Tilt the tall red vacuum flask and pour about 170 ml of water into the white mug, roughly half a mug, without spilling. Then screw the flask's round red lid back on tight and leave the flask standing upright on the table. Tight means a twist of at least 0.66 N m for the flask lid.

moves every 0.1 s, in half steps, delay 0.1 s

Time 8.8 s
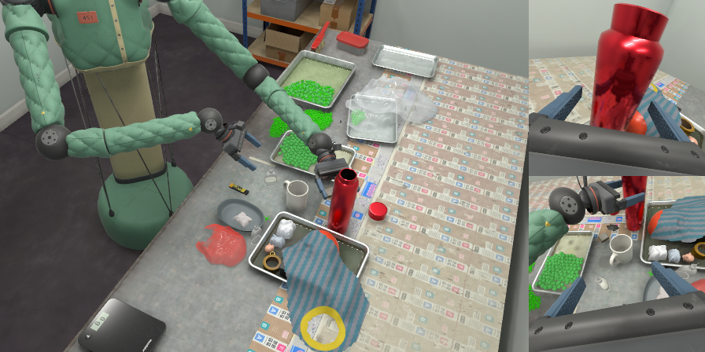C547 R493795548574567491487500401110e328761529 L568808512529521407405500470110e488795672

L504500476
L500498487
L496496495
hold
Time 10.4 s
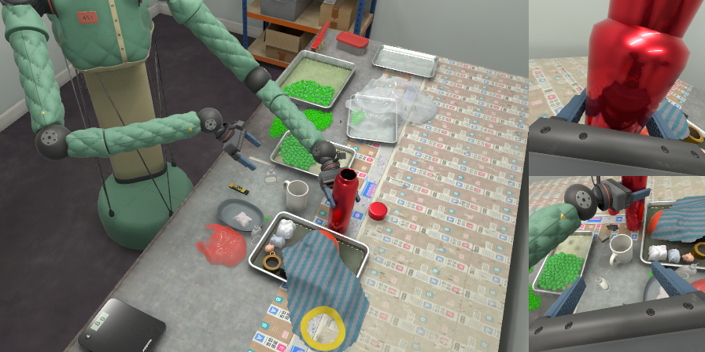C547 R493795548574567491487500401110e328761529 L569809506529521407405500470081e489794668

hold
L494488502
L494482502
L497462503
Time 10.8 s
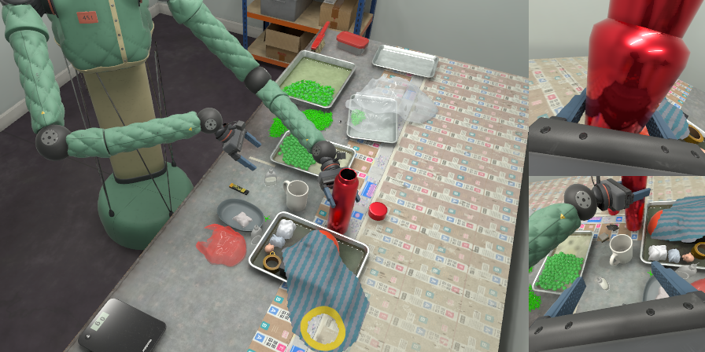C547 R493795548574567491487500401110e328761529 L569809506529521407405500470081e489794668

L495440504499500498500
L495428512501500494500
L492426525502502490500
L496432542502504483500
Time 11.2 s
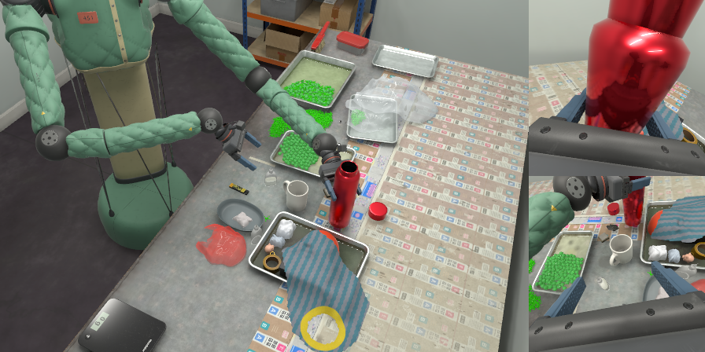C547 R493795548574567491487500401110e327761529 L570799508530522407405502470081e489794669

L497448559504504476500
L498472577507506471500
L497484588508506465500
L498490592508506462500
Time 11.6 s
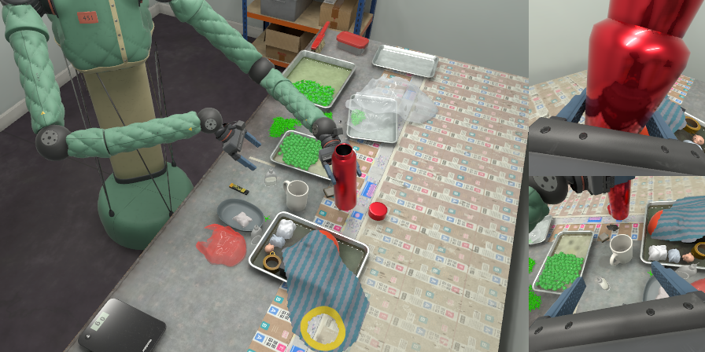C547 R493795548574567491487500401110e327761529 L570791521531521407406520474081e493792682

L494494588509506464500
L491498572511506463500
L488504554510504461500
L486506530508502462500
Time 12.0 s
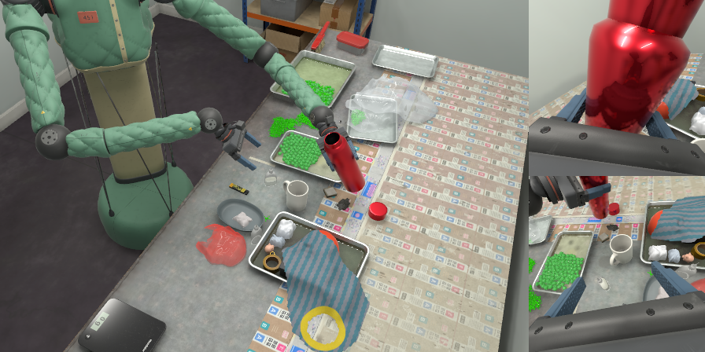C547 R493795548574567491487500401110e327761529 L569792539533518407415550480081e496784705

L483512514508502462500
R497496500 L481514502508502462500
L480518501509500464500
L482518500508500465500
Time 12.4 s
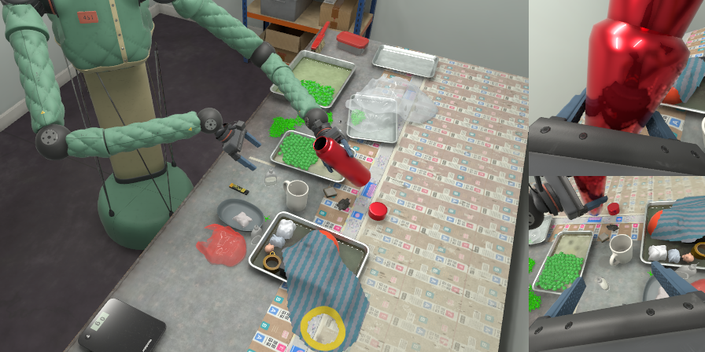C547 R493795548574567491487500401110e327761529 L566797540537515408432571484081e492789706

L480518498506500467500
R497496503 L483518498507500468500
L483520498507500471500
L486518499507500471500e485520479
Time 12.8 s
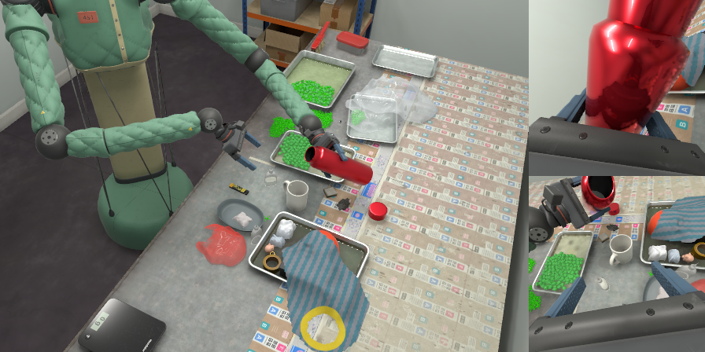C547 R493795548574567491487500401110e327761529 L564801540539512409447584488081e487794705

L487518497506500472500e482522478
L489516499505500478500e485518479
L493510501504500483500
L493504501503500487500
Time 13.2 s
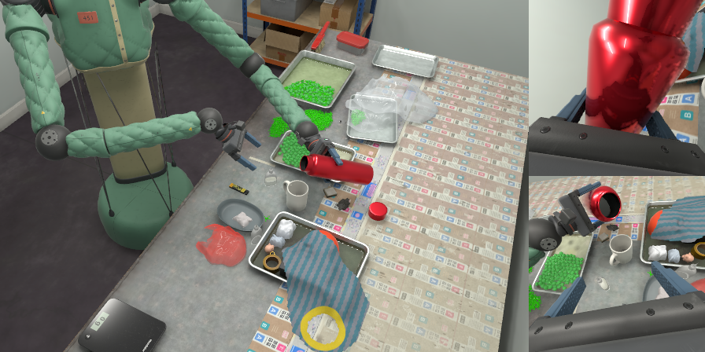C547 R493795548574567491487500401110e327761529 L562807539541508409462592492081e481799703

L494500502502500490500
hold
L496494501501500494500
hold
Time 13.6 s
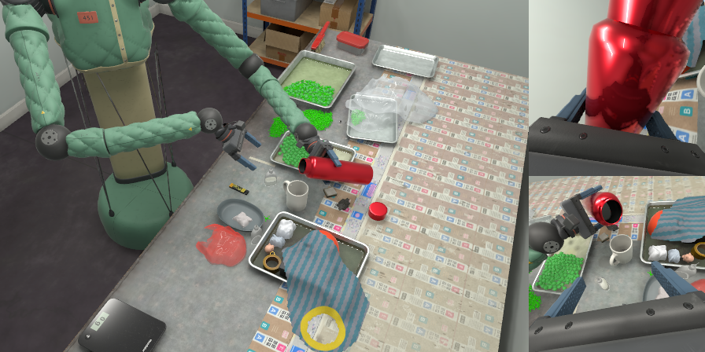C547 R493795548574567491487500401110e327761529 L561808539541508409465593492081e481800703

hold
L497492503501500494500
L497496503501500492500e501502486
L496500501503500487500
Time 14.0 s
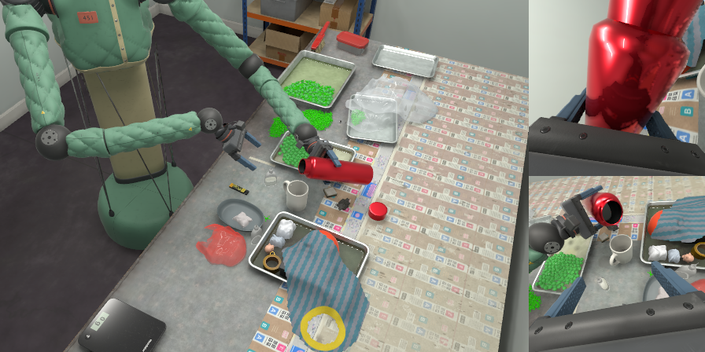C547 R493795548574567491487500401110e327761529 L561808539541507409467594492081e480800702

L496504501503500482500
L496504501505500481500
L496506501505498481500
L496504501504498483500
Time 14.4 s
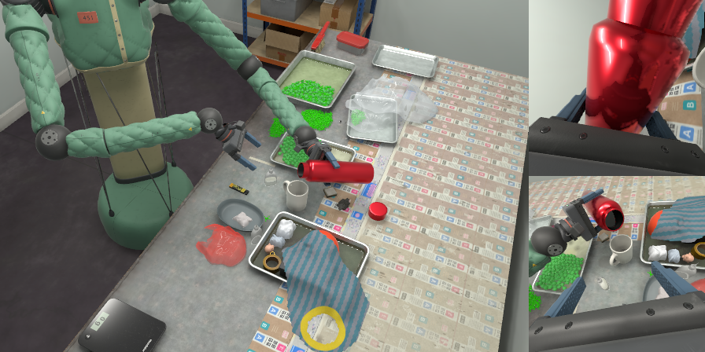C547 R493795548574567491487500401110e328761529 L561810539542505409476597495081e479801702

L496502501503500485500
L496498501503500487500
L496496501503500487500
L496494501501500489500
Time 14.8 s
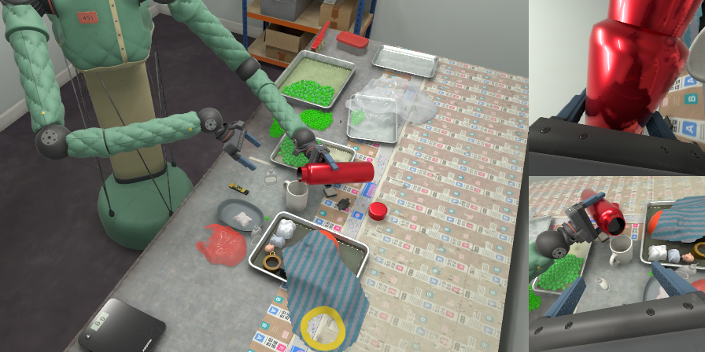C547 R493795548574567491487500401110e328761529 L561812539543503410485599497081e477803701

L496492501501500492500
L496494501501500492500
L496494501501500492500
L498494501502500493500
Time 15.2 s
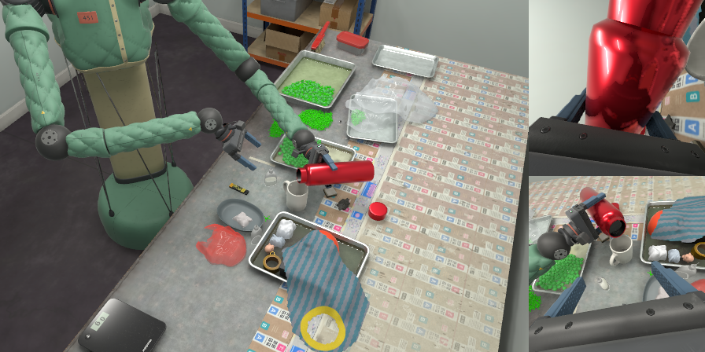C547 R493795548574567491487500401110e328761529 L561813539543502410489599497081e477803701

hold
L496490501502500496500
L496492501
hold
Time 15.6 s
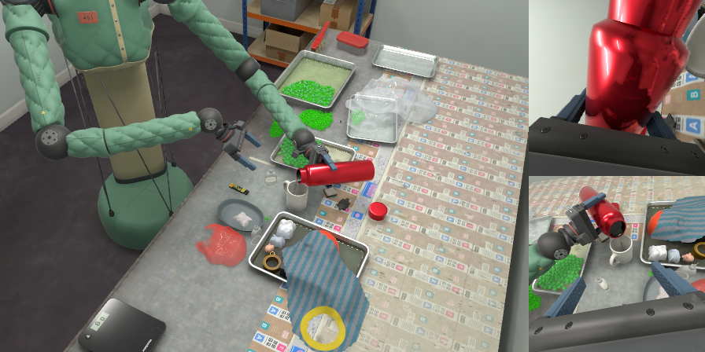C547 R493795548574567491487500401110e328761529 L561813539543502410491600498081e477803701

hold
hold
hold
hold
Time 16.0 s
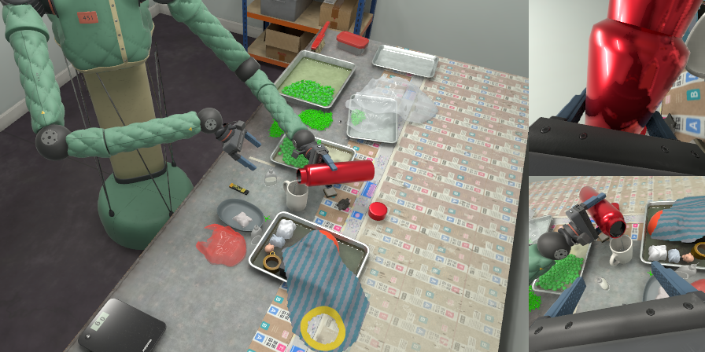C547 R493795548574567491487500401110e328761529 L561813539543502410491600498081e477803701

hold
hold
hold
hold
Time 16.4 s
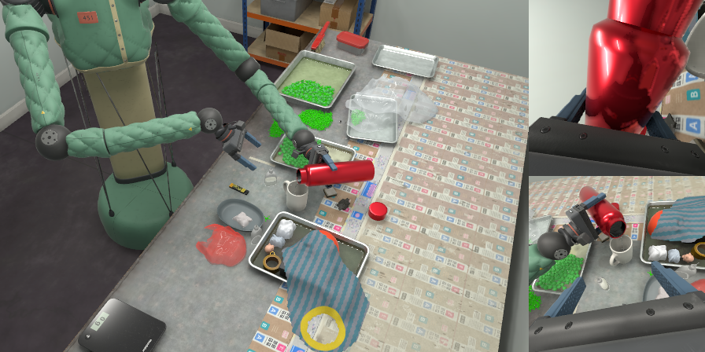C547 R493795548574567491487500401110e328761529 L561813539543502410491600498081e477803701

hold
hold
L496492501499500496500
L496492501501500494500
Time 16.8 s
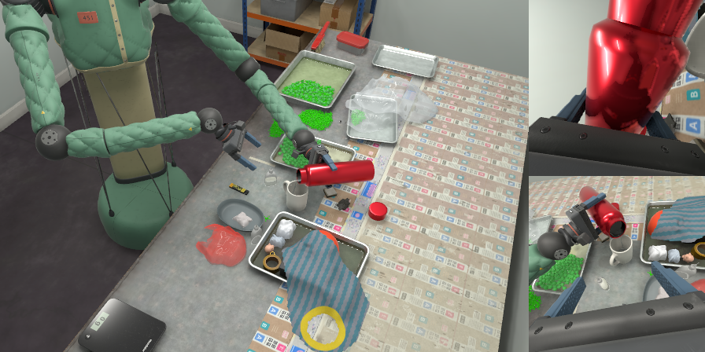C547 R493795548574567491487500401110e328761529 L561813539543502410491600498081e477803701

L496492501501500494500
L496490501502500493500
L496490501501500492500
L496490501501500492500
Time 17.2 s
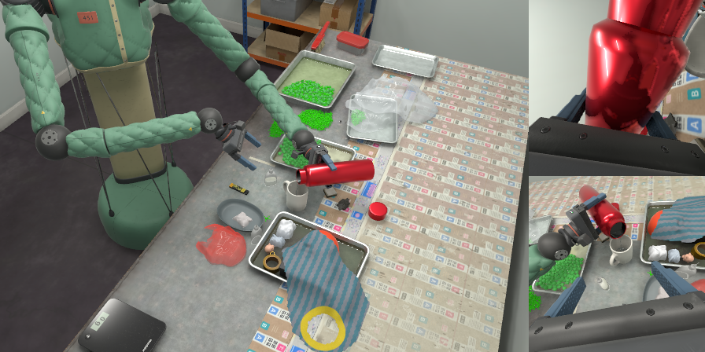C547 R493795548574567491487500401110e328761529 L561812539543501410494600499081e476803700

hold
L498492501501500494500
hold
hold
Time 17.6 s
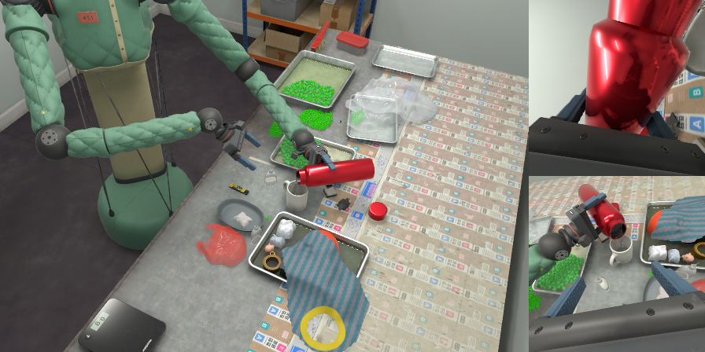C547 R493795548574567491487500401110e328761529 L561812539543500410496600499081e476803700

hold
L496492501
hold
hold
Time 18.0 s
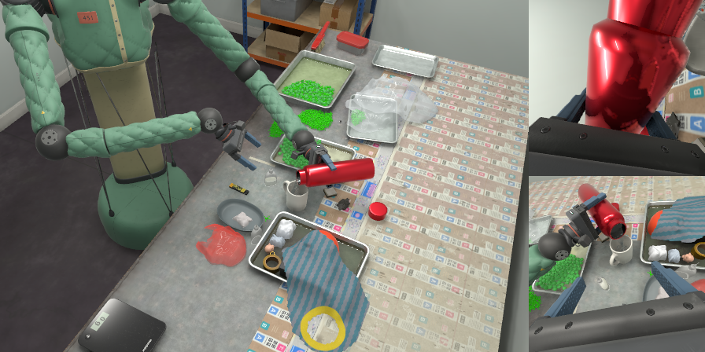C547 R493795548574567491487500401110e328761529 L561812539543501410496600499081e476803700

hold
hold
hold
hold
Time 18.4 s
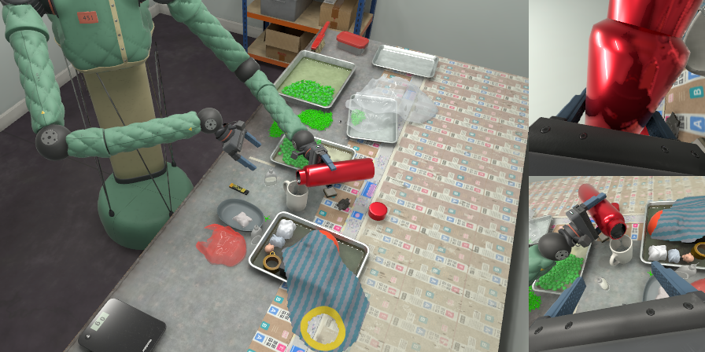C547 R493795548574567491487500401110e328761529 L561812539543501410496600499081e476803700

hold
hold
L496490501502500496500
L496490501502500493500
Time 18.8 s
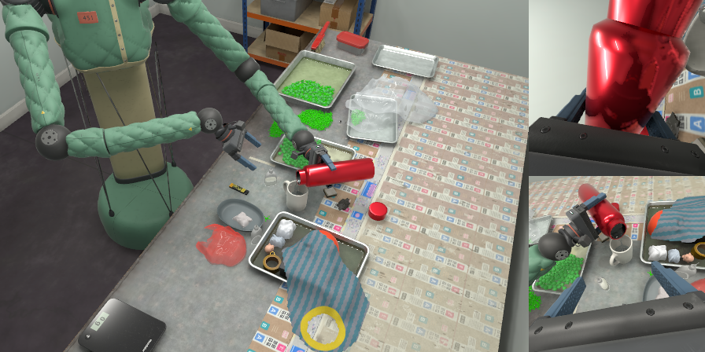C547 R493795548574567491487500401110e328761529 L561812539543501410497600499081e476803700

hold
hold
hold
hold
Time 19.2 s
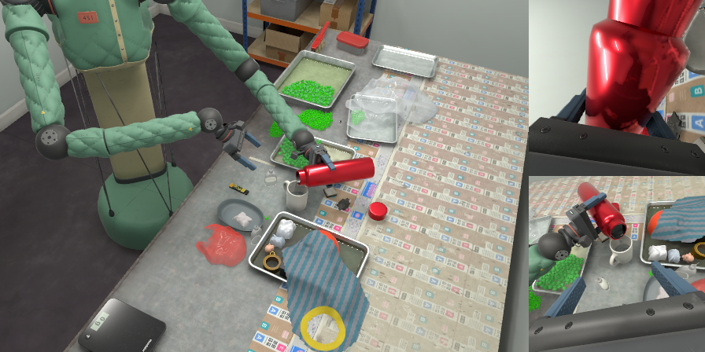C547 R493795548574567491487500401110e328761529 L561812539543500410498600500081e476803700

hold
hold
hold
hold
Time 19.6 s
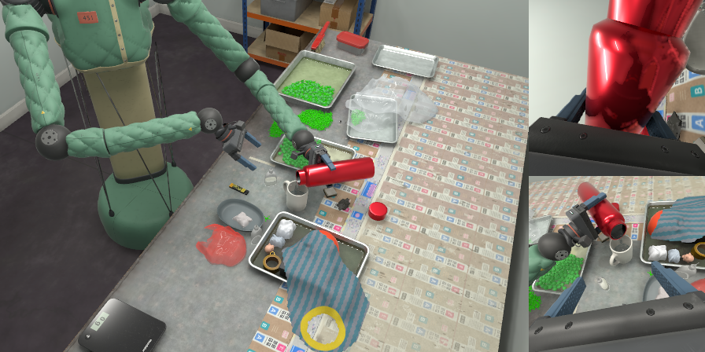C547 R493795548574567491487500401110e328761529 L561812539543500410498600500081e476803700

hold
hold
L498490501498500501500
L498490501498500507500
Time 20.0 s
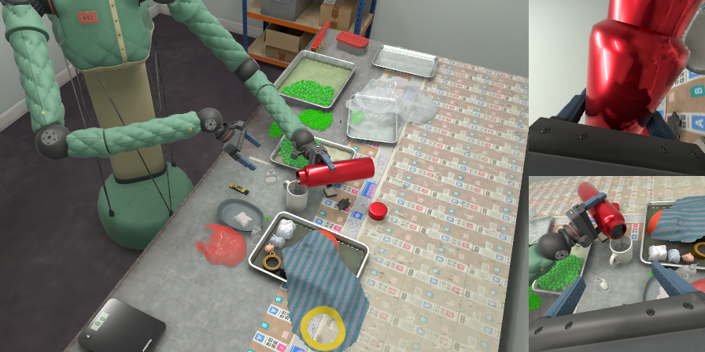C547 R493795548574567491487500401110e328761529 L561812539543500410498600500081e476803700

L498490501497500513500
L498492501497500515500
L498490501496500517500
L500488503494500518500
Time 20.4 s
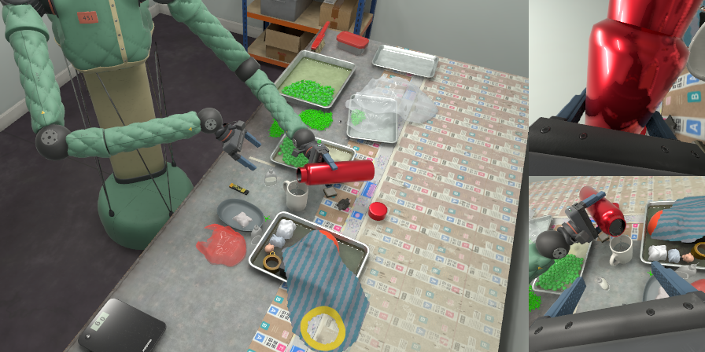C547 R493795548574567491487500401110e328761529 L561812539543504410485599497081e477803701

L500478503494500521500e512492490
L503470503493500524500e512492490
L503462503493500524500e513494487
L503462503495500522500e514492489
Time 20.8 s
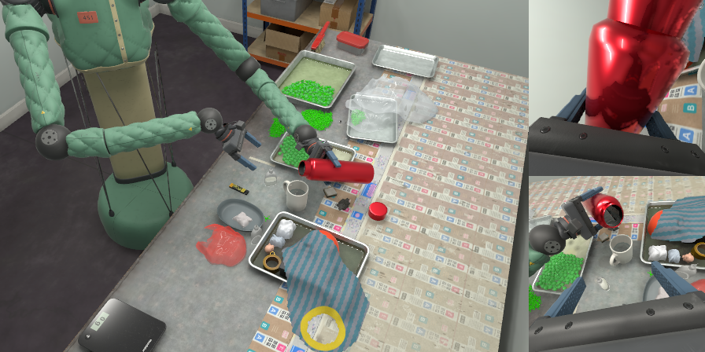C547 R493795548574567491487500401110e328761529 L562808539542507409466594492081e477803701

L501464502496500517500e513492487
L500474500496500508500e514492489
L498484501e514492489
L498488501499500498500e514492491
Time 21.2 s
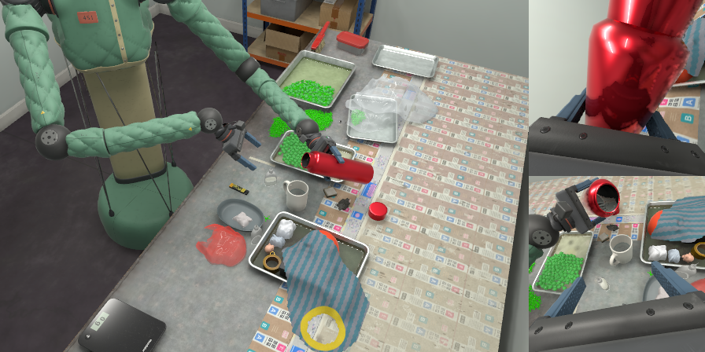C547 R493795548574567491487500401110e328761529 L563804540541509409456589489081e477803700

Le514492491
hold
hold
hold
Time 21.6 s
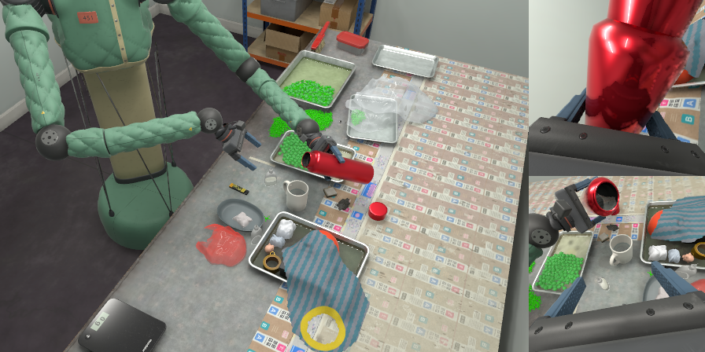C547 R493795548574567491487500401110e328761529 L563803540541509409456589489081e477803700

hold
hold
hold
hold
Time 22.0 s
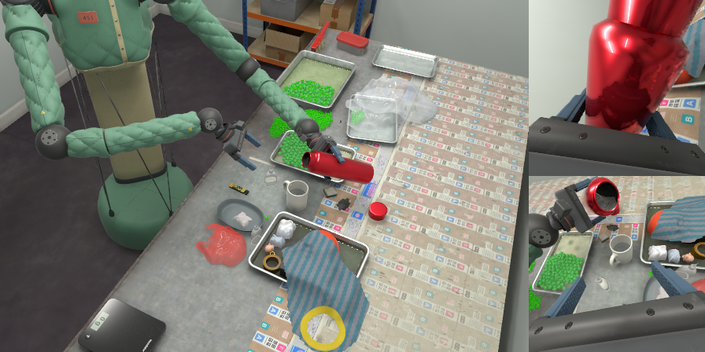C547 R493795548574567491487500401110e328761529 L563803540541509409456589489081e477803700

hold
hold
hold
hold
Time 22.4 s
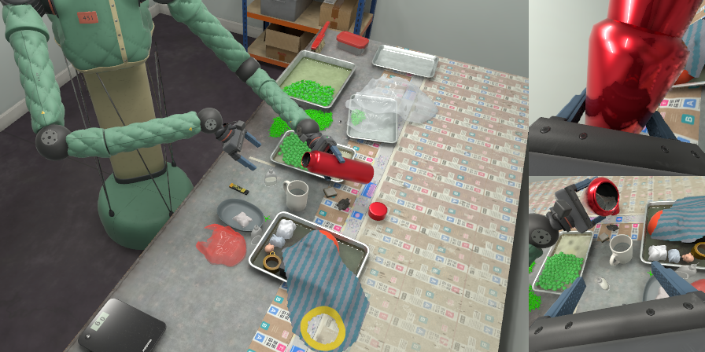C547 R493795548574567491487500401110e328761529 L563803540541509409456589489081e477803700

hold
hold
hold
hold
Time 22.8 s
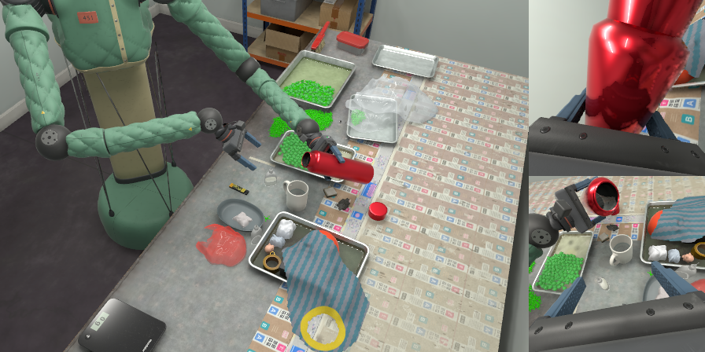C547 R493795548574567491487500401110e328761529 L563803540541509409456589489081e477803700

hold
hold
hold
hold
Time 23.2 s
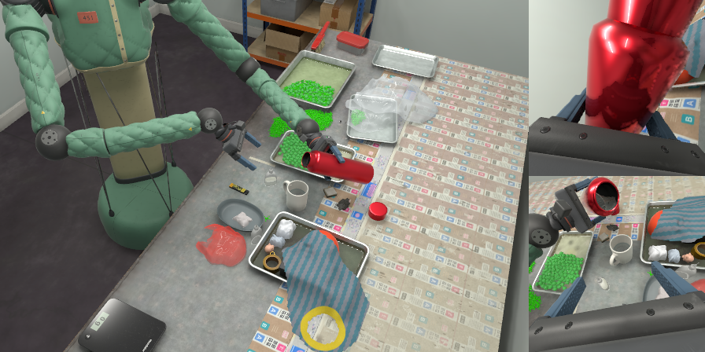C547 R493795548574567491487500401110e328761529 L563803540541509409456589489081e477803700

hold
hold
hold
hold
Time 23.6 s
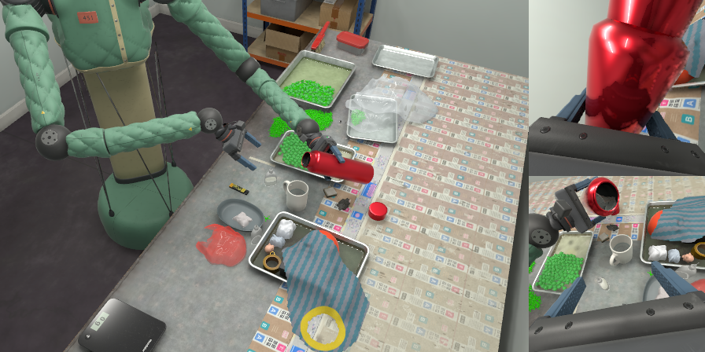C547 R493795548574567491487500401110e328761529 L563803540541509409456589489081e477803700

hold
hold
hold
hold
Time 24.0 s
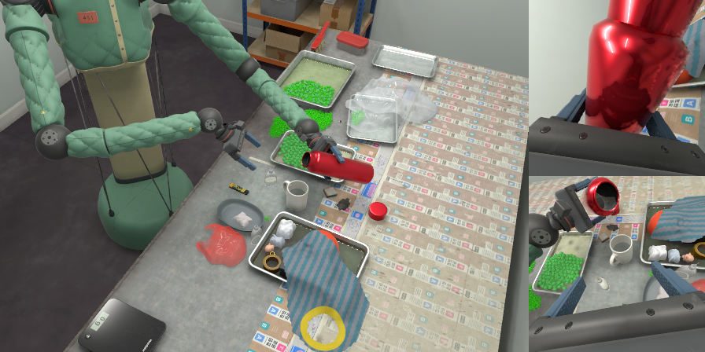C547 R493795548574567491487500401110e328761529 L563803540541509409456589489081e477803700

hold
hold
hold
hold
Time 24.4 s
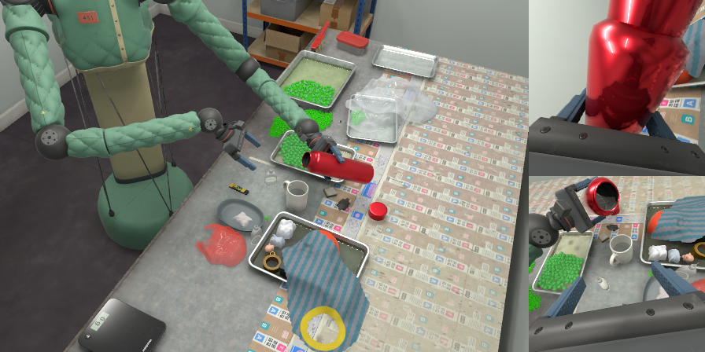C547 R493795548574567491487500401110e328761529 L563803540541509409456589489081e477803700

hold
hold
hold
hold
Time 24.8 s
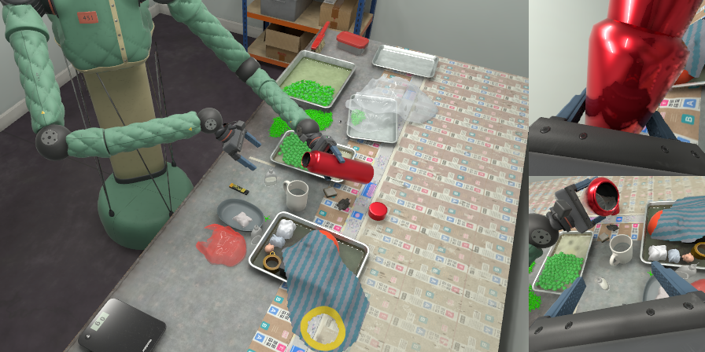C547 R493795548574567491487500401110e328761529 L563803540541509409456589489081e477803700

hold
hold
hold
hold
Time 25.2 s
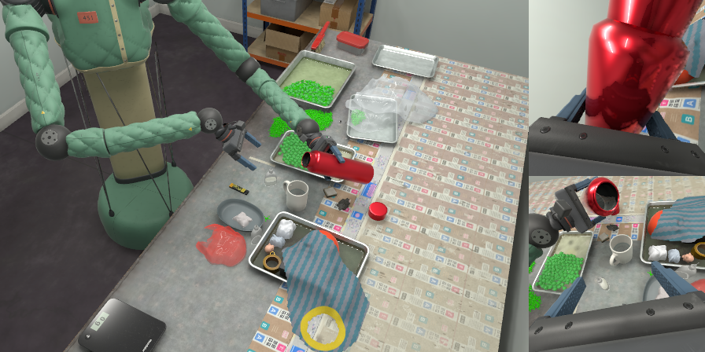C547 R493795548574567491487500401110e328761529 L563803540541509409456589489081e477803700

hold
hold
hold
hold
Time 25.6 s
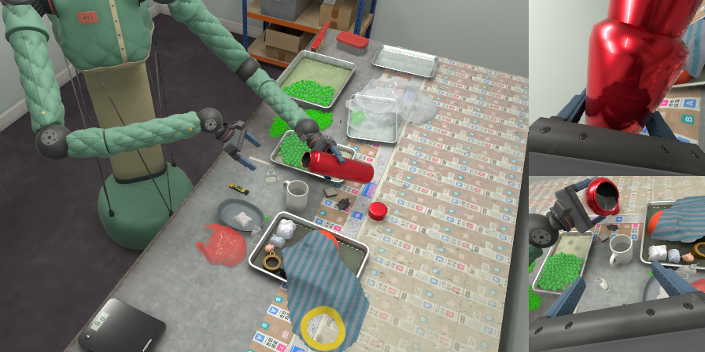C547 R493795548574567491487500401110e328761529 L563803540541509409456589489081e477803700

R496496501
R489496496499500498500 L497490503500500500500
R480498488499502496500 L498486501499500506500
R466500474498504491500 L501480502499502511500
